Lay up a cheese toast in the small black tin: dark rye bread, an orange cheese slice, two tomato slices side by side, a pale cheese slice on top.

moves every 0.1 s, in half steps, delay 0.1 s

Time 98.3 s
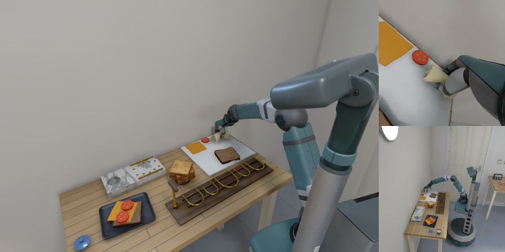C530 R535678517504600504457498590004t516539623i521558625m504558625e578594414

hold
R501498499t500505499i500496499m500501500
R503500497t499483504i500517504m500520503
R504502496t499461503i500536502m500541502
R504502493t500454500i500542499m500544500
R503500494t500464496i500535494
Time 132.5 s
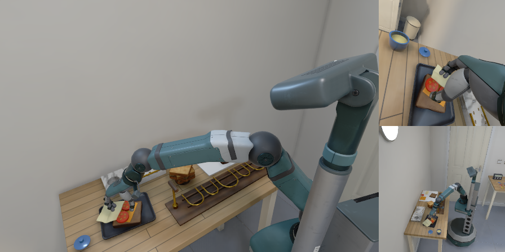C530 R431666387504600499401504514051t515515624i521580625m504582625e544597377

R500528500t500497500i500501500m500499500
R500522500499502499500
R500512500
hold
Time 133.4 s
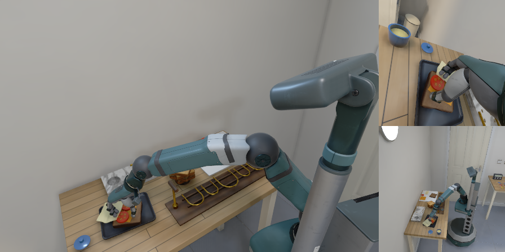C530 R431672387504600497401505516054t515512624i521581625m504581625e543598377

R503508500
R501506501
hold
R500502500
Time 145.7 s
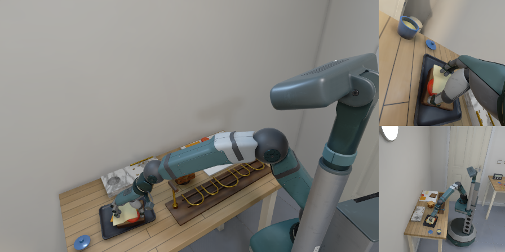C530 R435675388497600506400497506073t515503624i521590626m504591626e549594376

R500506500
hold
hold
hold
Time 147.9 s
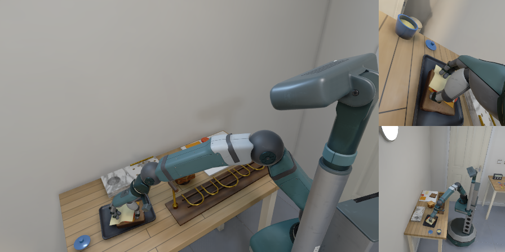C530 R433676388497600506400497506054t515512624i521581625m504581625e546596376

R500498500i500498500
R500494500
R503490500
R503484500500500494500i500501500
R502482504500500492500
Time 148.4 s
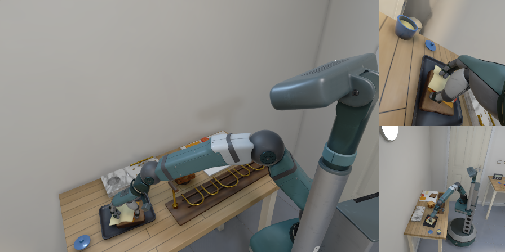C530 R433675388498600505400497506053t515512624i521580625m504581625e546595376

R497484516501500493500
R493488529502500491500
R489494539504500490500
R488500543504500490500
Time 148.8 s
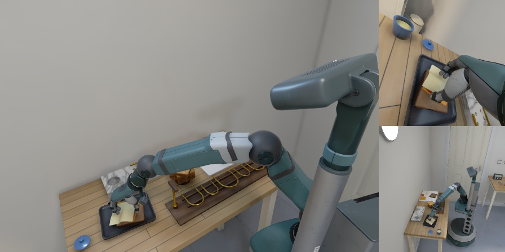C530 R432671393504600506400504506053t515512624i521581625m504581625e543598378

R491504540502500491500
R493504532501500493500
R495502520501500496500
R498502511500500497500
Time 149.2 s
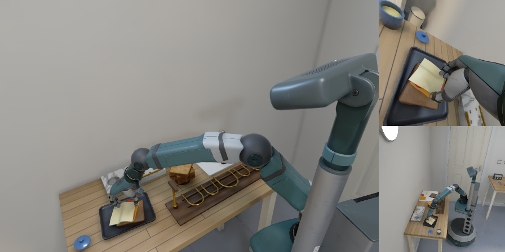C530 R430672400511599508401510506054t515512624i521581625m504581625e539602381

hold
hold
hold
R501504499497504500500
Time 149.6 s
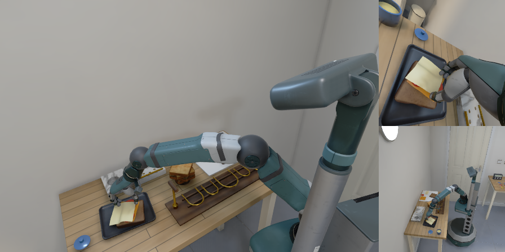C530 R430672401511599508401511506054t515512624i521581625m504581625e539602381

R501508496496508499500
R501508496494508497500
R501508496494508500500
R504506498497506500500
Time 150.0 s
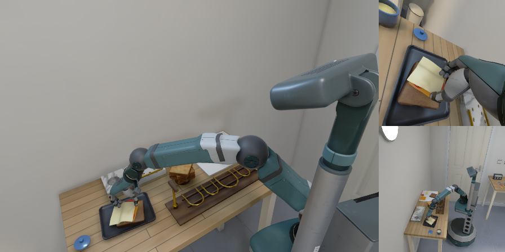C530 R430674400512599503401512512053t515512624i521581625m504581625e538603381

R508502500
R511502499500500500500
R511500499
R511498499
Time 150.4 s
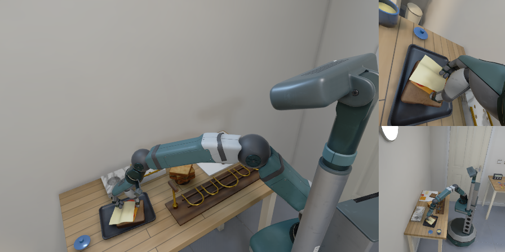C530 R432674400512599503402512513054t515512624i521581625m504581625e540601381

R511500499
R511500499
R511500499
hold
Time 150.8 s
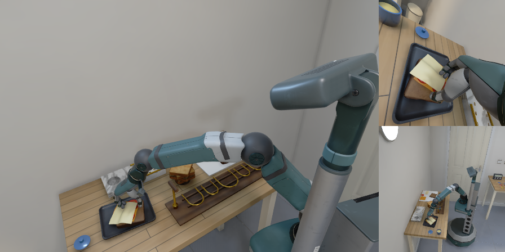C530 R435674400512599503402512513054t515512624i521581625m504581625e542599381

R503500500
Ri501499500
hold
hold
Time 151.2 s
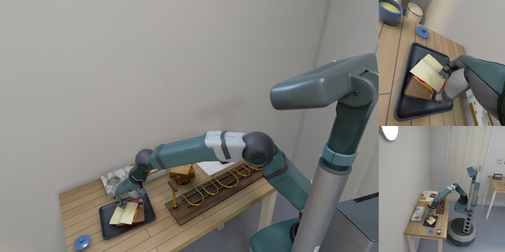C530 R435674400512599503402512513054t515512624i521581625m504581625e542599381

hold
hold
R499494501
R497488500i499499500
R497480500500500503500i499500500
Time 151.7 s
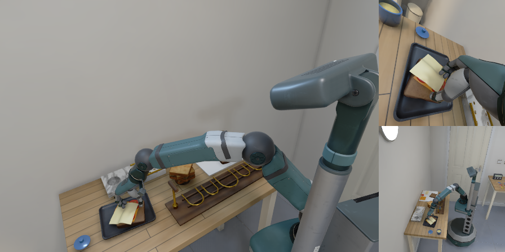C530 R435673400512599503402512513053t515512624i522581625m504581625e542599381

R497476497500500506500
R491480484500498508500
R483488466499498510500
R475494450498496514500
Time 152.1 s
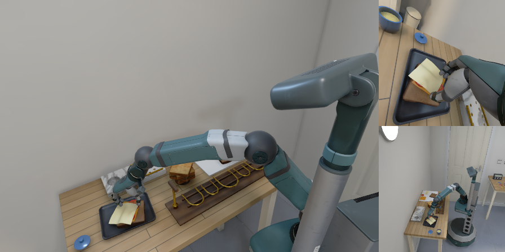C530 R432669396507600503401506512054t515512624i521581625m504581625e543598379

R470498441498494517500
R470504438498494520500
R470508441497496519500
R476510452498496514500
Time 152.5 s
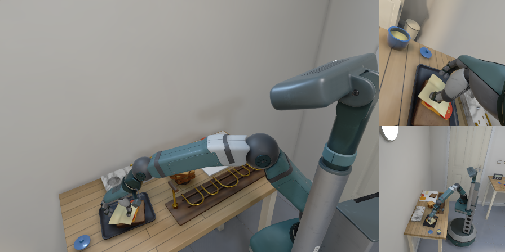C530 R425670384493600502401493508054t515512624i521581625m504581625e543598375

R482514463498496511500
R490516478
R497518489
R498518496
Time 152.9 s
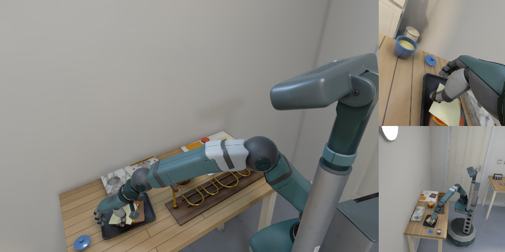C530 R422673378488599501401488507054t515512624i521581625m504581625e542599374

R501516499
R500508500
hold
hold
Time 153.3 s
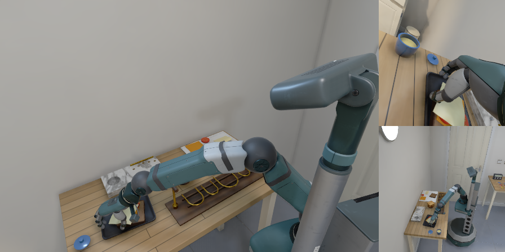C530 R422676378488599501401488507054t515512624i521581625m504581625e541599374

hold
R502500504
R502500510501500501500
R503498511
R503498511
